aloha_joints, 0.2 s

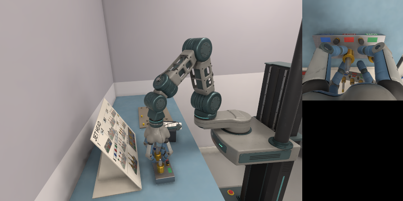R joints 2 -32 9 126 0 45 -19, 490 150 69, 1 0 -100, 64 76 0, 42, tips 0 -31 158, 31 0 157, 0 30 157, -31 0 157. Torso joints 594. Base. Camera 521 764 568, -2 -94 -35, -100 5 -6
[0.027, -0.566, 0.163, 2.197, 0.007, 0.777, -0.336, 0.26, 0.000, -0.031, 0.158, 0.031, 0.000, 0.157, 0.000, 0.030, 0.157, -0.031, 0.000, 0.157, 0.594, 0.000, 0.000, 0.000]

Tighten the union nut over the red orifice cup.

[0.051, -0.601, 0.112, 2.262, 0.001, 0.764, -0.322, 0.26, 0.000, -0.031, 0.157, 0.031, 0.000, 0.157, 0.000, 0.031, 0.157, -0.031, 0.000, 0.157, 0.593, 0.000, 0.000, 0.000]
